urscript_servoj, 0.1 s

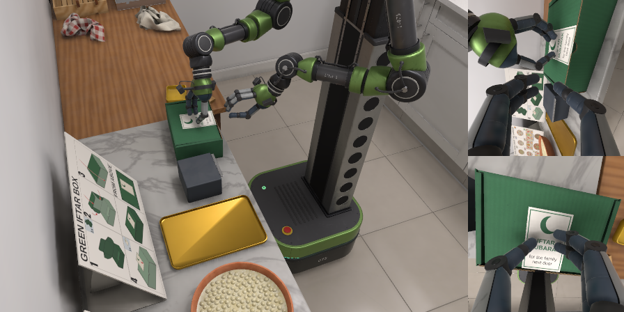R joints -23 4 93 32 -79 98, 497 -4 926, 22 -5 -97, 15 -98 8, 26, tips 0 -23 146, 12 20 146, -12 20 146. L joints -47 -30 116 -21 -64 45, 393 64 970, 93 -11 -35, -34 4 -94, 21, tips 0 20 146, 12 -18 146, -12 -18 146. Torso joints 774. Base. Camera 753 1055 1837, -24 -65 -72, -94 35 0
servoj([-0.3973, 0.0661, 1.6302, 0.5594, -1.3715, 1.7050]) # right
rq_move(203) # right
set_thumb([0.000, -0.023, 0.146]) # right
set_index([0.012, 0.020, 0.146]) # right
set_middle([-0.012, 0.020, 0.146]) # right
servoj([-0.8128, -0.5221, 2.0326, -0.3595, -1.1196, 0.7869]) # left
rq_move(212) # left
set_thumb([0.000, 0.020, 0.146]) # left
set_index([0.012, -0.018, 0.146]) # left
set_middle([-0.012, -0.018, 0.146]) # left
set_torso([0.774])
set_base([0.000, 0.000, 0.0000])

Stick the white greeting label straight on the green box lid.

servoj([-0.4391, -0.0014, 1.7079, 0.5412, -1.3613, 1.7367]) # right
rq_move(204) # right
set_thumb([0.000, -0.022, 0.145]) # right
servoj([-0.8146, -0.5234, 2.0329, -0.3610, -1.1190, 0.7894]) # left
set_thumb([0.000, 0.021, 0.146]) # left
set_middle([-0.012, -0.019, 0.146]) # left
